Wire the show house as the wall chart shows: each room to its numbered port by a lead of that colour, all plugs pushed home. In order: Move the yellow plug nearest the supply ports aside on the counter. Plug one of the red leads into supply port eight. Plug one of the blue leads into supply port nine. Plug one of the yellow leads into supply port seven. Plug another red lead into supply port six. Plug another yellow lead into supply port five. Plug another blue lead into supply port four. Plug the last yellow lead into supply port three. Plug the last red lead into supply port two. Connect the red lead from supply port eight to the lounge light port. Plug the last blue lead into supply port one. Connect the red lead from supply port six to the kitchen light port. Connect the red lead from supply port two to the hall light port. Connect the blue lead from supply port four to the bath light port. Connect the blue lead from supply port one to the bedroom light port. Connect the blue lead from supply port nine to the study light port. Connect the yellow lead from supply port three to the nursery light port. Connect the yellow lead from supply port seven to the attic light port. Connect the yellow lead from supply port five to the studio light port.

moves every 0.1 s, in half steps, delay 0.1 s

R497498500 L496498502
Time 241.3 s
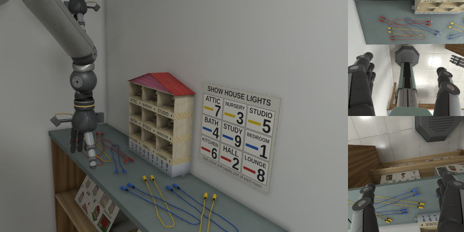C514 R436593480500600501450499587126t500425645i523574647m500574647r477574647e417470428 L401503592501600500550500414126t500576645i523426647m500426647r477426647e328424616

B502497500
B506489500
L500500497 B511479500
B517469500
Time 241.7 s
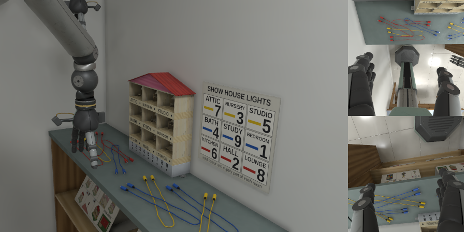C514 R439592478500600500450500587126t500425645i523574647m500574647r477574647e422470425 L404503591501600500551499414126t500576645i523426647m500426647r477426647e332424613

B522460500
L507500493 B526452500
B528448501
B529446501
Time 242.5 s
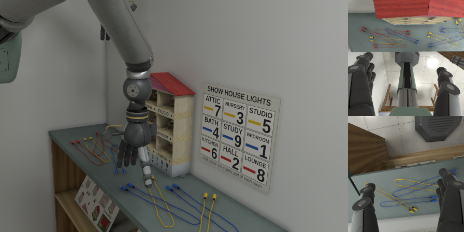C514 R483593450499600501450499586126t500425645i523574647m500574647r477574647e465470398 L449503563500600500551500414126t500576645i523426647m500426647r477426647e375424587

B522460501
B517467501
B511478500
B507489499
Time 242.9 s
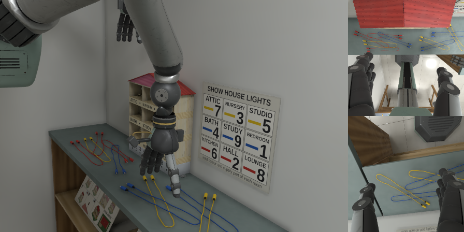C514 R498593442499600501450499586126t500425645i523574647m500574647r477574647e479470390 L464503555500600501551500414126t500576645i523426647m500426647r477426647e388424579

hold
hold
hold
hold
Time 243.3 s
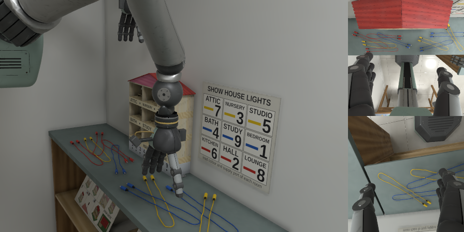C514 R497592443500600500450500586126t500425645i523574647m500574647r477574647e480470390 L462503556501600500551500414126t500576645i523426647m500426647r477426647e389424579

hold
hold
hold
hold
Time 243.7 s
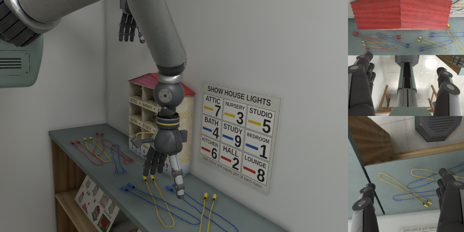C514 R498593441499600501450499586126t500425645i523574647m500574647r477574647e480470390 L464503554500600501551500414126t500576645i523426647m500426647r477426647e390424578

hold
hold
Li500498499r500498499
Li500491496r500491496
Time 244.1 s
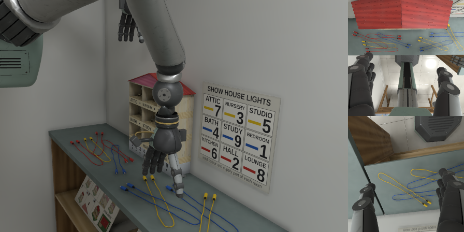C514 R498593442500600500450499586126t500425645i523574647m500574647r477574647e480470390 L463503555501600500551500414126t500576645i523426646m500426647r477426646e390424578

Li500483491r500483491
Li500481489r500481489
Li500481487r500481487
Li500486490r500486490
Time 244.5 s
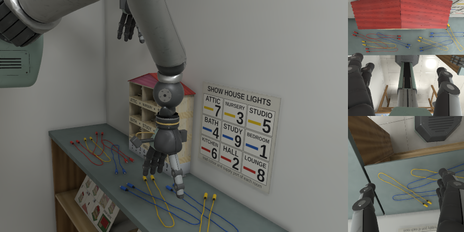C514 R498593442499600501450499586126t500425645i523574647m500574647r477574647e480470390 L464503555500600500551500414126t500576645i523406636m500426647r477406636e390424578

Li500492494r500492494
hold
hold
Ri500502499r500502499
Ri500510496r500510496
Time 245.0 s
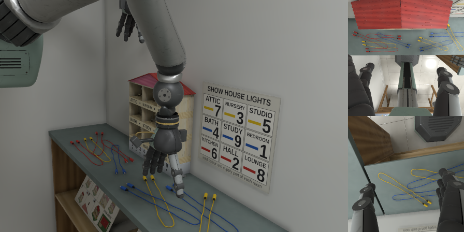C514 R498593442499600501450499586126t500425645i523574647m500574647r477574647e480470390 L464503555501600500551500414126t500576645i523398630m500426647r477398630e390424578

Ri500517491r500517491
Ri500515492r500515492
Ri500516490r500516490
Ri500515489r500515489
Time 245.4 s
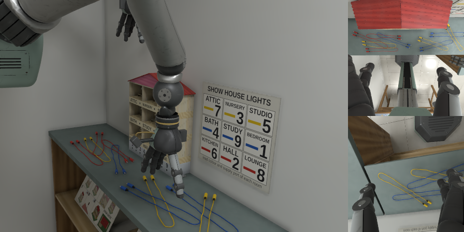C514 R498593442499600501450499586126t500425645i523590639m500574647r477590639e480470390 L464503555501600500551500414126t500576645i523398630m500426647r477398630e390424578

hold
hold
Ri500503497r500503497
Rt500504500m500497500 L493500503500498500500t500497500m500504500
Rt500507500m500493500 L488500506500494500500t500493500m500507500
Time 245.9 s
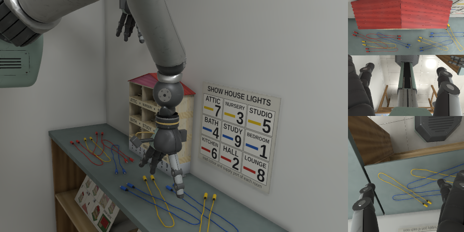C514 R498593442499600501450499586126t500425645i523600631m500574647r477600631e480470390 L463503555500600500551500414126t500575645i523398630m500426647r477398630e390424578

Rt500510500m500491500 L480498515499486502500t500490500m500509500
Rt500510500m500490500 L469498527499476502500t500489500m500510500
Rt500509500m500490500 L460500535499468502500t500491500m500510500
Rt500508499m500489499 L453502542498462503500t500492500m500511500e462500529
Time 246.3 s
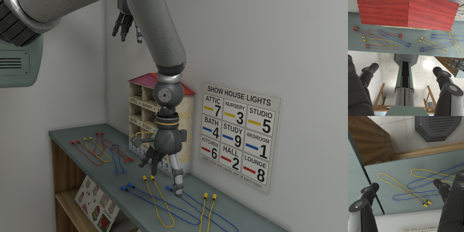C514 R498593442499600501450499586109t500436645i523600632m500562647r477600632e480470390 L459503559499600500562500422108t500564646i523398630m500438647r477398630e385425584

Rt500506499m500489499 L449512545497458505500t500494500m500511500e458500529
Rt500506500m500489500 L447526543497458505500t500494499m500511499
Rt500507500m500490499 L446542545496458502500t500494499m500511498
Rt500508500m500489494 L449556545496458502500t500493499m500511493
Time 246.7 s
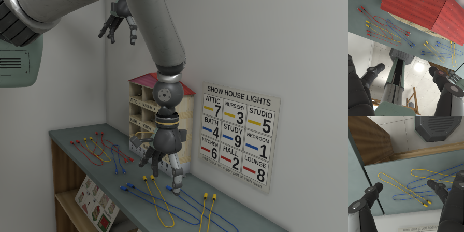C514 R498593442499600501450499586088t500443645i523600632m500549646r477600632e480470390 L448508568497600496583500445087t500557645i523398630m500451646r477398630e375428594

Rt500509500m500489490 L448566546496458502500t500492500m500511490
Rt500509499m500489487 L448568546496458502500t500491499m500511486
Rt500509496m500490490 L449566545496458502500t500491496m500510490e460546550
Rt500509493m500490494 L448568542496458502500t500491493m500510495e458550549
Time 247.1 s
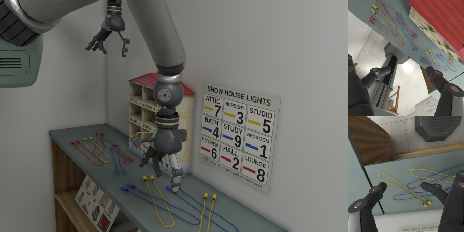C514 R498593442499600501450499586064t500452645i523600632m500533635r477600632e479470390 L438523578498600492597500475063t500548645i523398630m500467634r477398630e366439607

Rt500509490m500490498 L447568543497458500500t500491490m500510499e455564554
Rt500509487m500491499 L447568543497458500500t500490487m500511499e451566549
Rt500509490m500490500 L449570545496458499500t500490490m500511500e446562538
Rt500509494m500495500 L449568545496458499500t500491494m500505500
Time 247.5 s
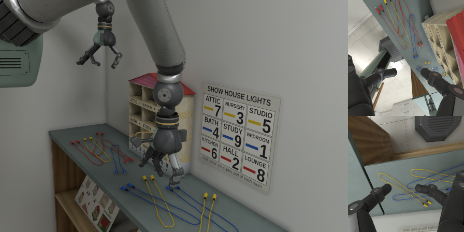C514 R498593442499600501450499586040t500465633i523600632m500522631r477600632e479470390 L427538588501599488600500508038t500535633i523398630m500479631r477398630e354453618

Rt500507498m500495500 L448566542496460499500t500493498m500505500
Rt500506500m500495500 L447570543497458498500t500494500
Rt500506501 L449570545497458498500t500494501m500503500
Rt500508500 L448568542497458498500t500492501e433582511
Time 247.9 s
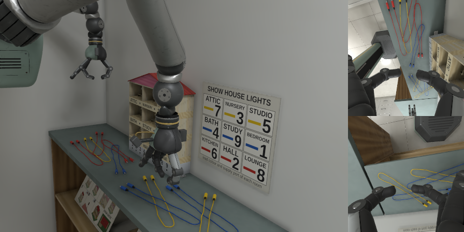C514 R498593442499600501450499586025t500473629i523600632m500516631r477600632e479470390 L416554597506599486592500539024t500527629i523398630m500485631r477398630e339469623

L448568542498458499500t500494500e432586506
L450566543498458499500t500495500e431584497
Rt500504500 L450570543497456498500t500495500e429580489
L450568543498458496500t500495500e433564480
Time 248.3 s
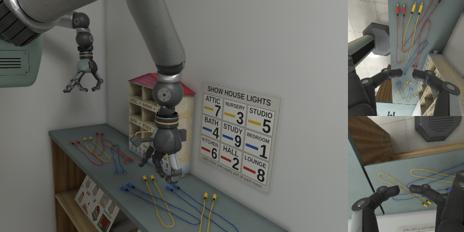C514 R498593442500600501450499586017t500480629i523600632m500514631r477600632e480470390 L405570607512598485575501566016t500520629i523398630m500486631r477398630e323488622

Rt500504500 L448568542498458496500t500499499m500503499
Rt500501499i500502498m500498499r500502498 L448568542498458496500t500497497i500503503m500507496r500503503
Rt500502498i500501499m500495497r500501499 L449568540501458496500t500500499i500500499m500500499r500500499
Rt500502500i500504496m500501500r500504496 L448570542501458496500t500499500i500499499m500497501r500499499e449518471
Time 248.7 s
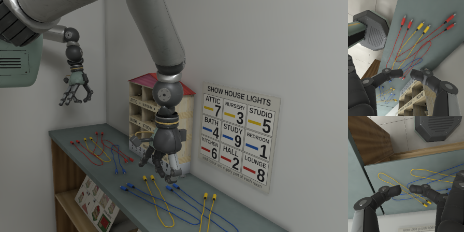C514 R498593442500600501450499586013t500483629i523599632m500513631r477599632e480470390 L394585617519597488550501587009t500517628i523399631m500490629r477399631e308498616

Ri500504496r500504496 L453564538500460497500t500499501m500496502e462502478
Rm500503501 L458556534500464497500
L470540525501474496500
L478526517501484496500
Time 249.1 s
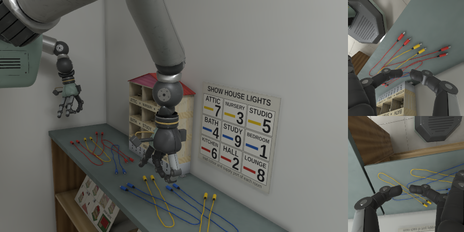C514 R498593442500600500450499586012t500484629i523599632m500514630r477599632e480470390 L384599625524597494523501597011t500516629i523397629m500486630r477397629e302499611

L487514508501490498500
L494504501
hold
hold
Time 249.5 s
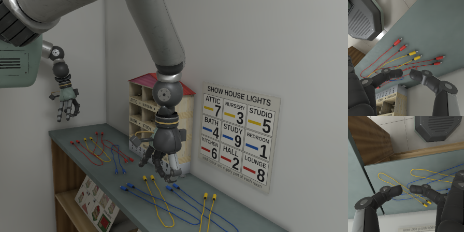C514 R498593442500600500450499586012t500484629i523599632m500514630r477599632e480470390 L382602627525597496517500599011t500516629i523397629m500486630r477397629e300499610

hold
hold
R498498496 L500496497
R496498495 L501496496
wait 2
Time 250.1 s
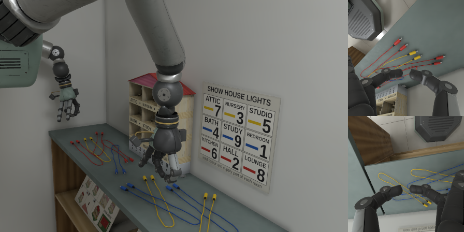C514 R498593442500600500450499586012t500484629i523599632m500514630r477599632e479470389 L382602627525597496517500598011t500516629i523397629m500486630r477397629e300499610

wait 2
R500498497
R502498494
R503496490
R502496487500502497500e495494494
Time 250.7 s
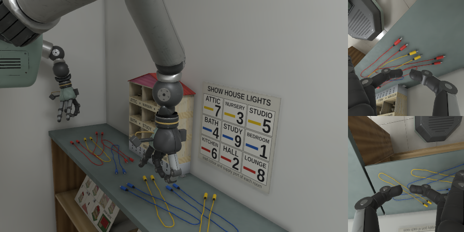C514 R498593441500600500450499586012t500484629i523599632m500514630r477599632e479470388 L382602627525597496517500598011t500516629i523397629m500486630r477397629e300499611

R504496483e495492497
R506494482e493494493
R507494480500502497500e489496487
R507494476501502496500e486494485
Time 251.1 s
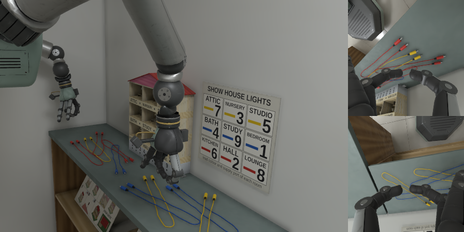C514 R499592438501600500451500587012t500484629i523599632m500514630r477599632e477469386 L382602627525597496517500598011t500516629i523397629m500486630r477397629e301499611

R507494473e484494484
R507492473500502497500e484498481
R505494472501502496500e481496479
R504496471502502497500
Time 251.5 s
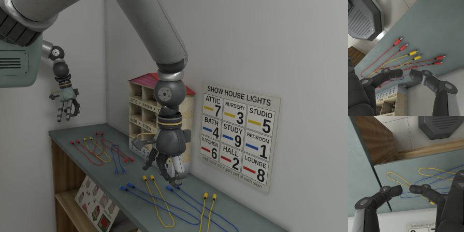C514 R501590432504600501452501588012t500484629i523599632m500514630r477599632e472468381 L382602627525597496517500598011t500516629i523397629m500486630r477397629e300499611

R502496472501502498500
R502496472501502498500
R501500474502502497500
R497502476504502498500e477508477
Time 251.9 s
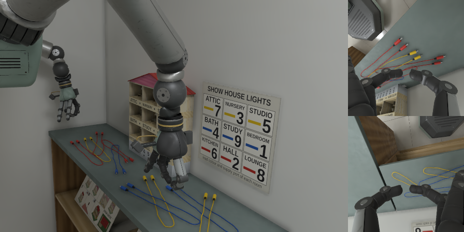C514 R502590426505600502453500588012t500484629i523599632m500514630r477599632e467469376 L382602627525597496517500598011t500516629i523397629m500486630r477397629e301499611

R495504479504500498500e475514473
R494506481504500498500e477518474
R493508485506500499500e479518478
R490510490507498500500e477524477
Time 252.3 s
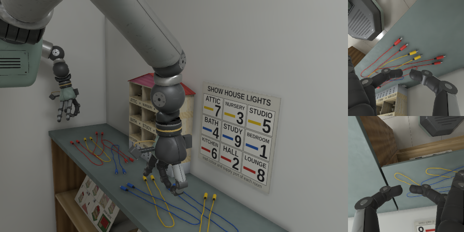C514 R502591423507600506453498588012t500484629i523599632m500514630r477599632e462472371 L382602627525597496517500598011t500516629i523397629m500486630r477397629e301499611

R489512495507496500500e479528478
R489516502507496500500e484530481
R487518508507494500500e486534482
R488518514508492499500e488534486
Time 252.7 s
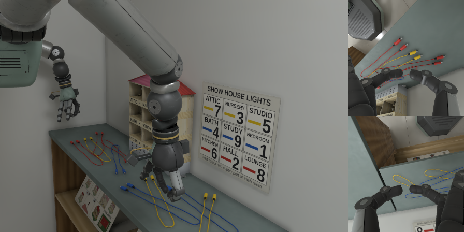C514 R500595422506599512451493587012t500484629i523599632m500514630r477599632e458479367 L382602627525597496517500598011t500516629i523397629m500486630r477397629e301499611

R486518520510492500500e489536487
R485518524509490501500e496536492
R488518528508488499500e497532493
R487520532508488499500e499536494
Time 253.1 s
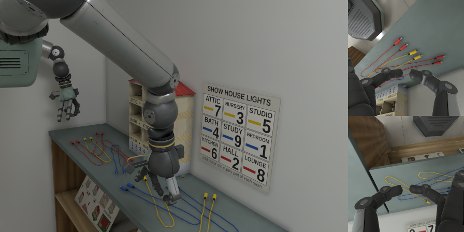C514 R497599427505598519445487582012t500484629i523599632m500514630r477599632e457486365 L382602627525597496517500598011t500516629i523397629m500486630r477397629e301499611

R489516536510486500500e504534501
R489516539510484500500e511530505
R489512539508484499500e513528506
R491510540507482497500 Le502498501
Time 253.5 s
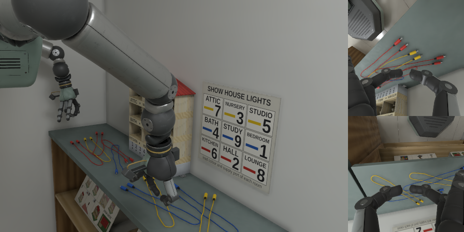C514 R495602436503597526436482575012t500484629i523599632m500514630r477599632e458493365 L382602627525597496517500598011t500516629i523397629m500486630r477397629e300499611

R493510541507482497500
R494508540505482496500
R495508538505480496500
R496504537503480495500e518522513
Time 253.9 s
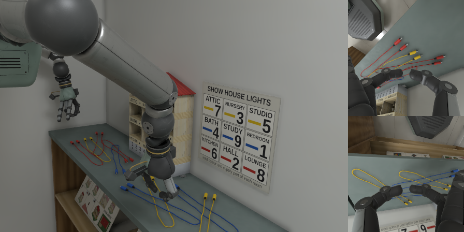C514 R494605445501595530425481564012t500484629i523599632m500514630r477599632e461498368 L382602627525597496517500598011t500516629i523397629m500486630r477397629e301499611

R498502533503480495500e521516515
R500500532502480494500e526508519
R500498527499480494500e528496520
R501496526500480493500e528492520
